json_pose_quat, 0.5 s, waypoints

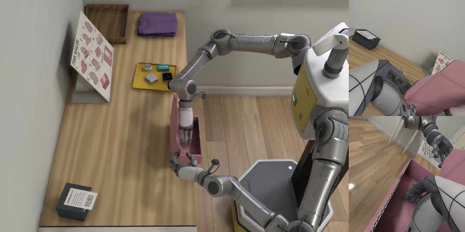R 586 -38 798, 0 1 -100, 6 100 1, 75, tips 11 5 133, 25 94 135, 7 97 135, -12 96 132. L 622 151 899, 10 -93 -34, -99 -11 1, 31, tips 15 -28 134, 25 -75 136, 7 -75 136, -12 -74 131. Base. Camera 727 1115 2292, -4 -65 -76, -100 3 3
{"right": {"position": [0.586, -0.038, 0.798], "rotation": [0.002, 0.029, 1.000, 0.006], "gripper": 0.075, "thumb": [0.011, 0.005, 0.133], "index": [0.025, 0.094, 0.135], "middle": [0.007, 0.097, 0.135], "ring": [-0.012, 0.096, 0.132]}, "left": {"position": [0.622, 0.151, 0.899], "rotation": [0.383, 0.613, -0.545, 0.426], "gripper": 0.031, "thumb": [0.015, -0.028, 0.134], "index": [0.025, -0.075, 0.136], "middle": [0.007, -0.075, 0.136], "ring": [-0.012, -0.074, 0.131]}, "base": [0.000, 0.000, 0.000]}

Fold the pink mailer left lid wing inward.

{"right": {"position": [0.585, -0.040, 0.788], "rotation": [0.000, 0.029, 1.000, 0.004], "gripper": 0.072, "thumb": [0.011, 0.007, 0.134], "index": [0.025, 0.095, 0.135], "middle": [0.006, 0.095, 0.136]}, "left": {"position": [0.594, 0.098, 0.899], "rotation": [0.295, 0.702, -0.420, 0.494], "gripper": 0.029, "index": [0.025, -0.072, 0.135], "middle": [0.007, -0.074, 0.136]}}
